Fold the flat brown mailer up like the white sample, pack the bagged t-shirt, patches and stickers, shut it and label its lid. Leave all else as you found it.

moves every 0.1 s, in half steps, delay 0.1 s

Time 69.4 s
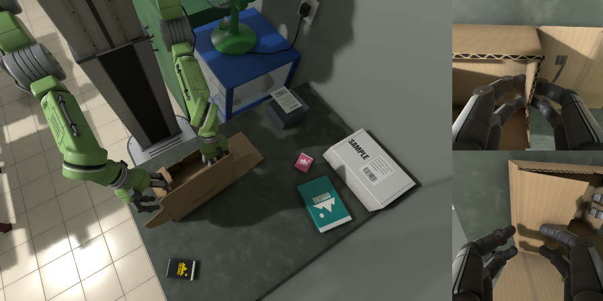C565 R455672288541590488573475564035t518476647i518527647m482525647r482476646e385610357 L501692323517596477582500558000t517505646i518492645m482494645r482507646e466625410

R507536487476512518500
R511540489479510518500i500499500
R516542490486510517500i500497500
R511546492493506513500i500495500
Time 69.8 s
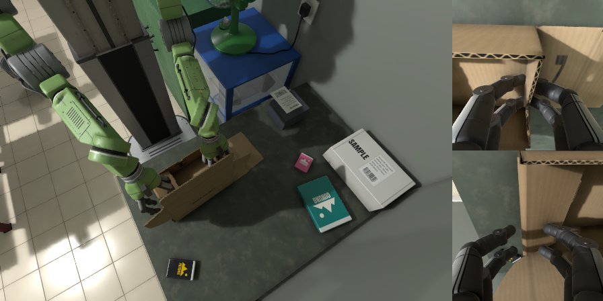C565 R456678287528592471580494560039t518476647i518531648m482525647r482476646e386612358 L501692323517596476581500558000t517504646i518492644m482494645r482507646e467625410

R507546490497502508500i500494500 L501536504
R506544492501502507500i500493499
R506538494503502506500i500493499
R504538496504500504500i500494499
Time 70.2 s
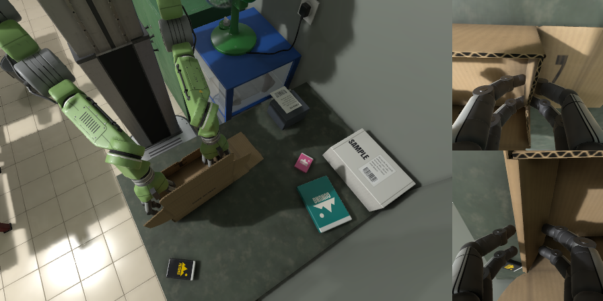C565 R458686286522593470581500558035t518476647i518527647m482525647r482476646e389614356 L501692323517596476581500558000t517504646i518492644m482494645r482507646e466625410

R503534494504500504500i500495499
R503522494504500504500i500495499
hold
hold
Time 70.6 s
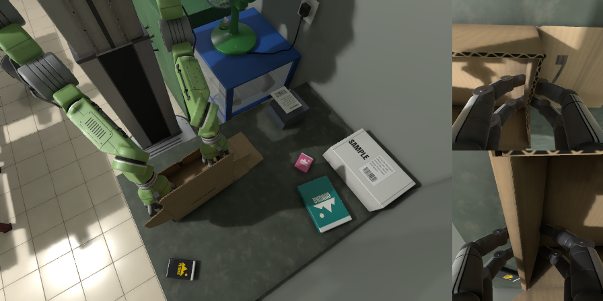C565 R458691285520594472581500558032t518476647i518524646m482525647r482476646e391614354 L501692323516596477581500558000t517504646i518492644m482494645r482507646e466625410

hold
R501504493503498497500t500506500i500499500m500495500r500505500 L501524504t501480488i500528484m500531481r500469481
R500504492503496494500i500501500 L501514501t501470478i500541470m500543466r500457466
R499504490504496493500t500506500m500495500 L500502500t501469477i500543468m500544464r500455464
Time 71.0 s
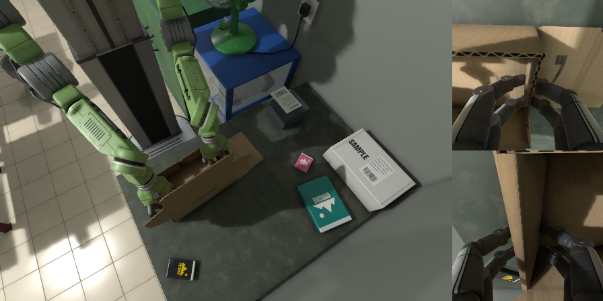C565 R458692285522594473581498559029t518478647i518524646m482523647r482478646e391614353 L501692323516596477581500558000t517504645i518492644m482495645r482507645e466625410

R497502492504496493500t500506500m500495500r500505500 L499492499i500543467
R494500494504496493500t500506500m500499500r500505500 L499492499
R493500496506496492500t500506500 L500496500m500544463r500455463
R493498499506496489500t500500499r500505500
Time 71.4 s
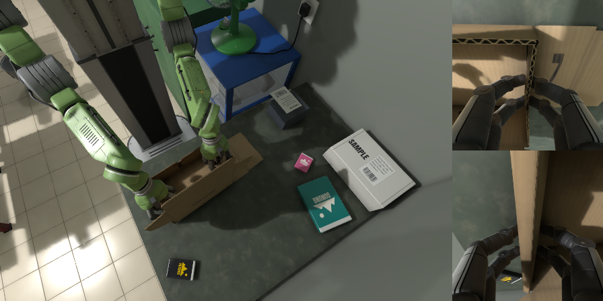C565 R457692283527594477579492561024t518485647i518525646m482521647r482483647e390615353 L501691323515596479582500558000t518504645i518492644m482495645r482507645e467625409

R494498500506494486500m500500499r500505500
R496498499506494483500r500502500
R496500499507494482500t500516494i500480493m500479492r500519491
R494508500507490479500t500529486i500462482m500461480r500536478
